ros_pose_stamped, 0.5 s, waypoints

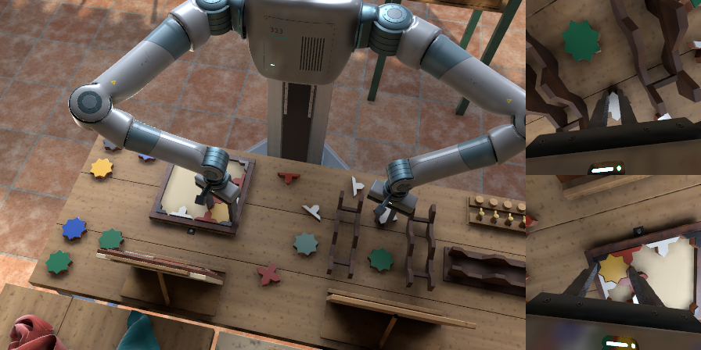R 466 -166 44, 0 0 -100, -42 -91 0, 77. L 405 322 20, 0 0 -100, -32 -95 0, 21. Base. Camera 1169 98 1429, -52 -10 -85, -17 98 -1
right_pose: {position: {x: 0.4659, y: -0.1662, z: 0.0438}, orientation: {x: -0.977, y: 0.215, z: -0.001, w: 0.001}}
right_gripper: {position: 0.0766}
left_pose: {position: {x: 0.4049, y: 0.3217, z: 0.0199}, orientation: {x: 0.986, y: -0.164, z: 0.001, w: 0.001}}
left_gripper: {position: 0.0209}
base: {forward: 0.0000, left: 0.0000, turn_left: 0.000}

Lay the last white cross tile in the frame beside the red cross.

right_pose: {position: {x: 0.4769, y: -0.1857, z: 0.0708}, orientation: {x: -0.968, y: 0.250, z: 0.000, w: 0.000}}
left_pose: {position: {x: 0.4044, y: 0.3212, z: 0.0664}, orientation: {x: 0.987, y: -0.160, z: 0.000, w: 0.002}}
left_gripper: {position: 0.0106}
